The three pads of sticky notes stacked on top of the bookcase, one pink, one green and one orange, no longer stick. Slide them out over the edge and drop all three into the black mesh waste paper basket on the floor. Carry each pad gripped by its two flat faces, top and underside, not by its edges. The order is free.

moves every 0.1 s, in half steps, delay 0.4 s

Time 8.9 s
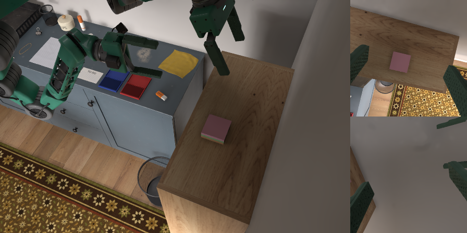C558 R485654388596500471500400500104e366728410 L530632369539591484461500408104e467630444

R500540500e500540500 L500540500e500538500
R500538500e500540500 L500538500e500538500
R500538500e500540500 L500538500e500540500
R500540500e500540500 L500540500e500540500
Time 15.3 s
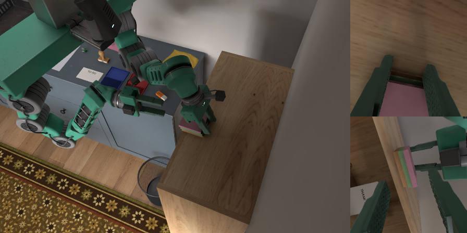C558 R485711388596500472500400500047e367787410 L522715371539591484461500408040e463718445

R524502486 L478500511
R519500489 L482500506
R511500493e507500498 L489500504e489488514
Re503502500 Le493486512
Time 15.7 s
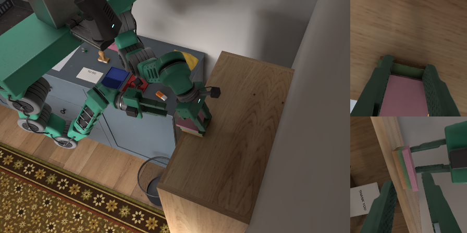C558 R488711386596500472500400500034e370786410 L518713373539591484461500408040e461717446

hold
hold
R510500497 L501494498
R522500492 L501488498
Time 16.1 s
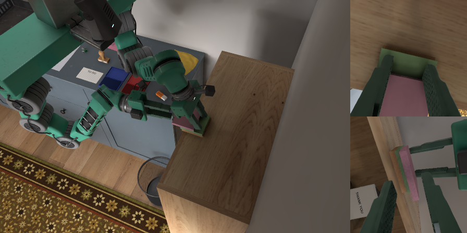C558 R492711384596500472500400500034e373786409 L515713374539591484461500408040e458717449

R534498486 L504480498
R541496484502500501466 L504480498
R537498486 L503480500
R527498491 L503484500
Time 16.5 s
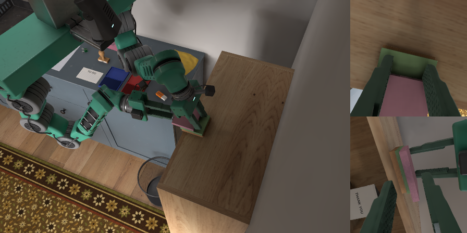C558 R493712384596500472500400500034e373786409 L515712374539591484461500408040e458716449

R514500496
hold
hold
hold
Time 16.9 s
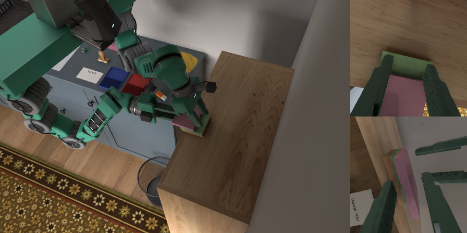C558 R501711380596501472500400500033e380784408 L516708374539591484461500408040e458712449

hold
R492496504498500499500
R481492508
R461492517
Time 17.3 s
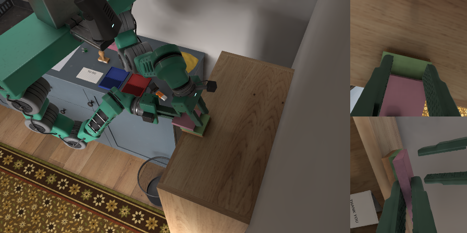C558 R502711380596501472500400500009e382784407 L516708374539591484461500408040e459711448

R440494527
R419500535
R406508540
R411534544502500507500
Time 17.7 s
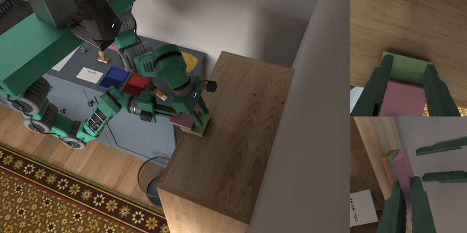C558 R499710381596500472500400500009e381784408 L516708374539591484461500408040e459711448

R428564545503500512500
R452592541505500517500
R469612536506500518500
R478618531505500519500
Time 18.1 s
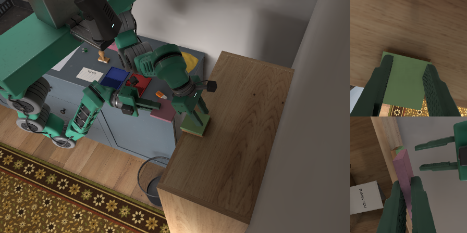C558 R481711389596500472500400500009e367787410 L516708374539591484461500408040e459711448

R479616532505500519500
R479616532505500519500
R479616532505500519500
R481616531505500519500
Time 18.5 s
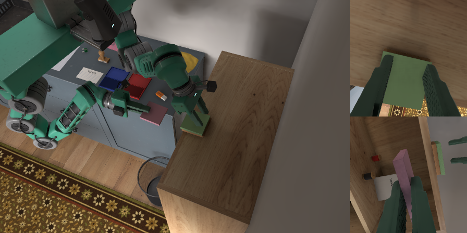C558 R472731397595513472512401496009e345788410 L516708374539591484461500408040e459711448

R479618529507500521500
R482618526507500521500
R483618525505500519500
R484620523506500518500
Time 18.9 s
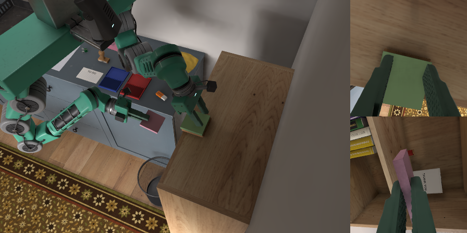C558 R467755404592527472526404493009e329785405 L516708374539591484461500408040e459711448

R484620520506498518500
R488618516505498519500
R489618514505500519500
R490618513506500518500
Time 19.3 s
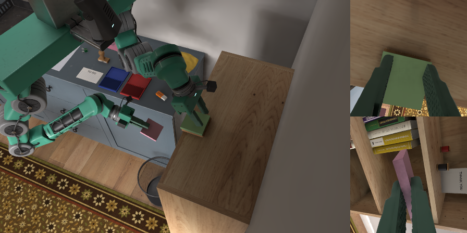C558 R463781410587541473539409489009e322782399 L516708374539591484461500408040e459711448

R490620510506500518500
R489620507505500519500
R492620507505500519500
R493620505506500518500
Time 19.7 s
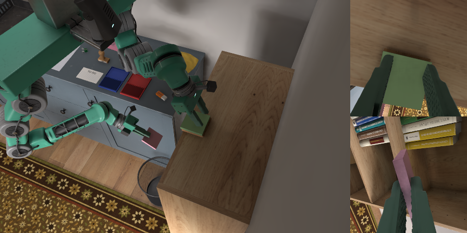C558 R461806413581553476551415486009e320782397 L516708374539591484461500408040e459711448

R492618507506500518500
R491620505505500519500
R492616507506498518500
R492616507506500518500
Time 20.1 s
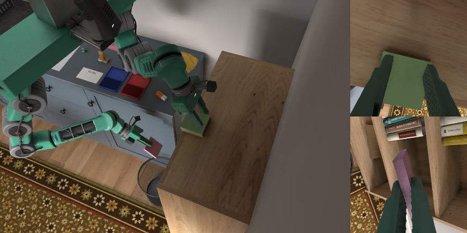C558 R459832414573564478562423482009e323784398 L516708374539591484461500408040e459711448

R492618507506500518500
R493618505505500519500
R491618505505500519500
R491616505506500518500
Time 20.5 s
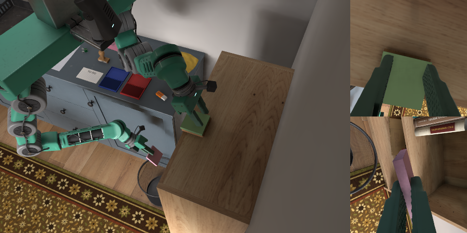C558 R457857416564574481571433479009e328787401 L516708374539591484461500408040e459711448

R489616507506500518500
R491616505506500518500
R492614507506500518500
R491604505505500517500
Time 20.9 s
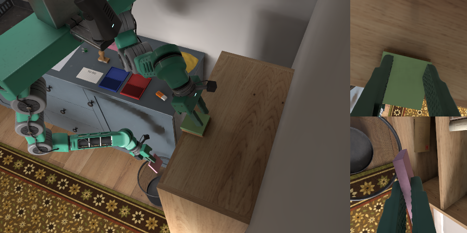C558 R456883417553583483580444477009e337791405 L516708374539591484461500408040e459711448

R493588505504498514500
R495562503503498510500
R496538502502500507500
R497516500
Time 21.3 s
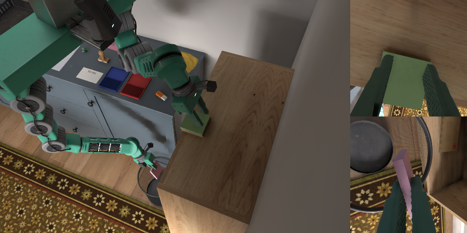C558 R454907418542590487586456475009e351794409 L516708374539591484461500408040e459711448

hold
hold
hold
R502500501500500500513
